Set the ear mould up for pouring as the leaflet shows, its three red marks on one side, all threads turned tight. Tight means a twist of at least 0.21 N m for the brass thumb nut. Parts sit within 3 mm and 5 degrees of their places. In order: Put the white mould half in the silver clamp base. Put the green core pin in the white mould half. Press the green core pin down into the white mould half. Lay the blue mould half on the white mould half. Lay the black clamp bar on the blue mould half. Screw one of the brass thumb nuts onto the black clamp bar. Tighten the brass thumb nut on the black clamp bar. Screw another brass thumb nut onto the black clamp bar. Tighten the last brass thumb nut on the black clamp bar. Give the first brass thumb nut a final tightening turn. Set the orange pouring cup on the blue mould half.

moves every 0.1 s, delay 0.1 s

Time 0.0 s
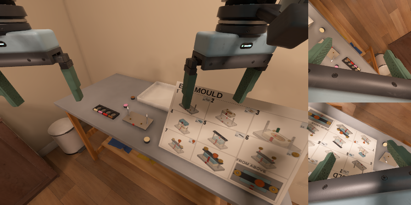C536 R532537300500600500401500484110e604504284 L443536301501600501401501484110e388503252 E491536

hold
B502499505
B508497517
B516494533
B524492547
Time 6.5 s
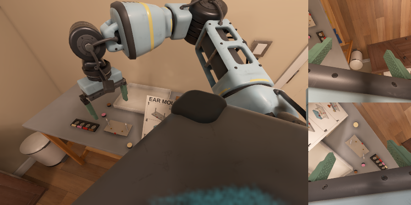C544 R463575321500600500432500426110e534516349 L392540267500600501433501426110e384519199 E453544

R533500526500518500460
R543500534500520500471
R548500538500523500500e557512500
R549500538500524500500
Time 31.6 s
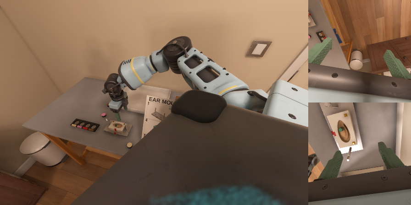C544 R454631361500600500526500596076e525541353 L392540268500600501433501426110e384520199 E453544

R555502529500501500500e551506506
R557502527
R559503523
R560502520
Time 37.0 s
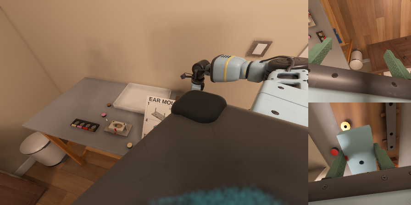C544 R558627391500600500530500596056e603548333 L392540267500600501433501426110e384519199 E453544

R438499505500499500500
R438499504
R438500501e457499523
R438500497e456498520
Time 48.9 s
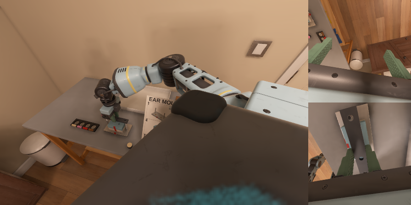C544 R445633354500600500527500596025e518555350 L392540268500600501433501426110e384519199 E453544

R500507500
R500508500
R500509500
R500509500
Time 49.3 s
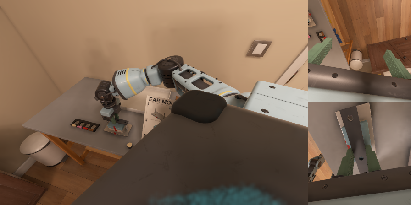C544 R445636354500600500527500596025e517556350 L392540268500600501433501426110e384519199 E453544

hold
R500501500
hold
hold
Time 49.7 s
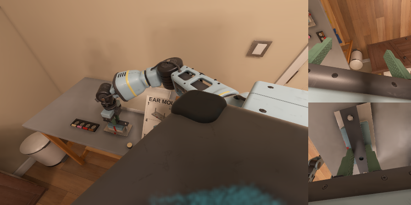C544 R445639354500600500526500596025e517558350 L392540268500600501433501426110e384519199 E453544

R500501500
R500502500
R500504500
R500505500
R500505500
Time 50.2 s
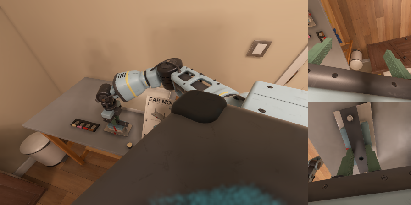C544 R445640354500600500527500596025e517558350 L392540268500600501433501426110e384519199 E453544

R500505500
R500504500
R499504500
hold
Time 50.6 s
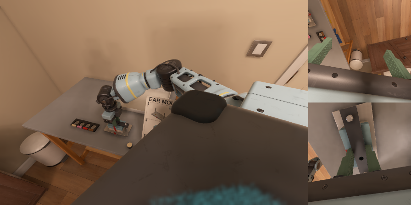C544 R445642354500600500526500596025e516559349 L392540268500600501433501426110e384519199 E453544

hold
hold
hold
R500501500500500501515
R500500500
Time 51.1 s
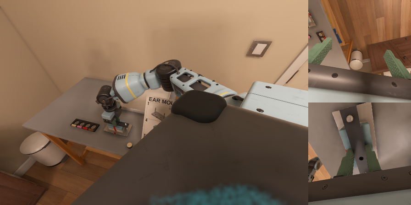C544 R445642354500600500526500596025e516559349 L392540268500600501433501426110e384520199 E453544

hold
R500498501
hold
R500499500
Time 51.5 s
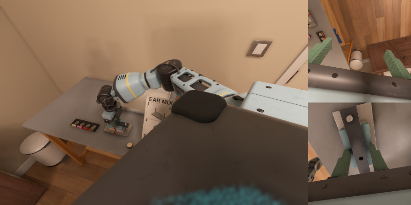C544 R445642354500600500526500596040e517559349 L392540268500600501433501426110e384519199 E453544

hold
hold
R500488500e500490502
R503477502500500500503
R518473512500499500500
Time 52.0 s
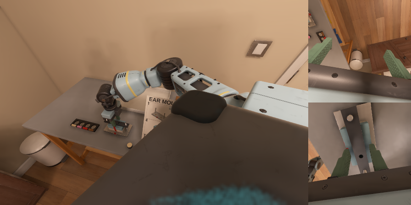C544 R445638354499600500526500596041e517558349 L392540267500600501433501426110e384519199 E453544

R535478523500497499500
R546486532500495499500
R551495534500494500500
R552500535500494500500
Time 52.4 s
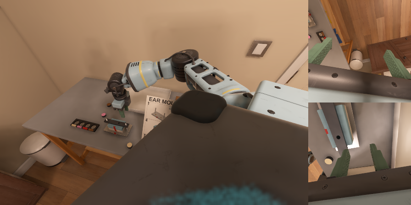C544 R461630364500600500521500598043e530552354 L392540268500600501433501426110e384519199 E453544

R551502533500493500500
R553502531500493499500
R555502528500492499500e542496498
R556502523499492500500e543495495
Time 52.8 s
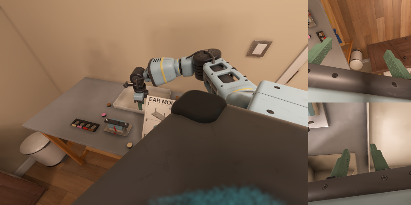C544 R484631378500600500511500599043e550551355 L392540267500600501433501426110e384519199 E453544

R559502518500492500500
R561501512500492500500
R561503506500492499500
R562502501500492499500
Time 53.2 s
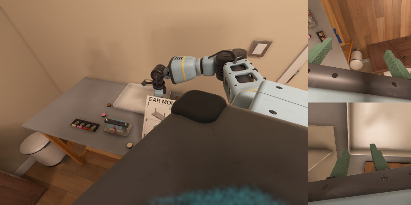C544 R510631385500600500498500600043e571550352 L392539267500600501433501426110e384519199 E453544

R562502497500491500500
R562502496500491500500
R561502495500492500500
R560501495500492499500
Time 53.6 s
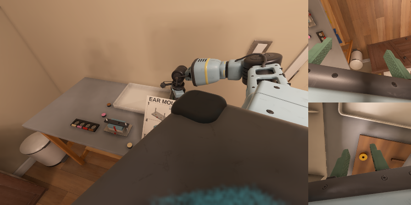C544 R537632384500600500485500599043e591549342 L392539267500600501433501426110e384519199 E453544

R562502495499492499500
R562502495499492500500
R561502496500492500500e528500470
R562502496500493499500e525501470
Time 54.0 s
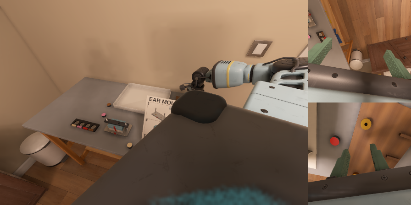C544 R564633382500600500473500596043e607548329 L392540267500600501433501426110e384519199 E453544

R561503495500493500500e521500472
R561506495500494500500e517499475
R556508496500494500500e513500479
R542512497500494499500
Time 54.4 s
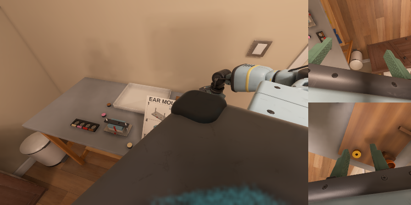C544 R590635380500600500464500593043e616548317 L392540267500600501433501426110e384520199 E453544

R526515498500495499500
R511510499
hold
R500500500
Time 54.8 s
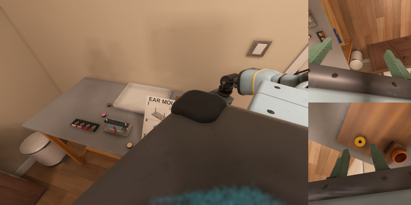C544 R600640379500600500459500591043e618548314 L392540267500600501433501426110e384519199 E453544

hold
R500501500500501500500
R499508501500506500500
R499516501500511500500
R499523501500509500500
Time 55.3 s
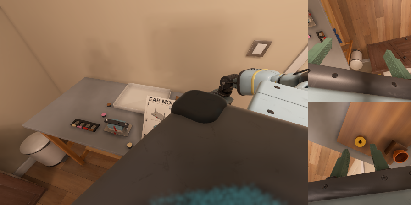C544 R600641379500600500462500593043e618548315 L392540268500600501433501426110e384519199 E453544

R500526500500505500500
R500522500
R500515500e496505505
R500508499
